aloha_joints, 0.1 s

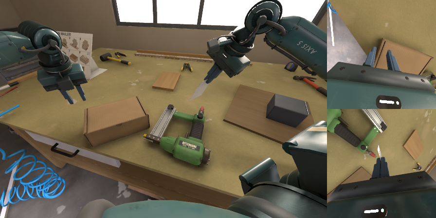R joints 95 84 -65 120 -86 92 116, 406 -361 214, 42 8 -90, 89 17 43, 0. L joints 102 18 -91 71 -91 90 58, 584 87 153, 21 3 -98, 10 -99 -1, 30. Torso joints 282. Base. Head -26 40. Camera 106 -37 420, 69 -33 -64, -43 -90 0
[1.783, 0.315, -1.594, 1.231, -1.583, 1.572, 1.016, 0.28, 1.657, 1.471, -1.141, 2.099, -1.496, 1.609, 2.026, 0.00, 0.282, 0.000, 0.000, 0.000, -0.449, 0.700]

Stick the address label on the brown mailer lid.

[1.781, 0.315, -1.591, 1.230, -1.585, 1.573, 1.015, 0.28, 1.677, 1.331, -1.194, 2.187, -1.644, 1.523, 2.293, 0.00, 0.282, 0.000, 0.000, 0.000, -0.448, 0.700]
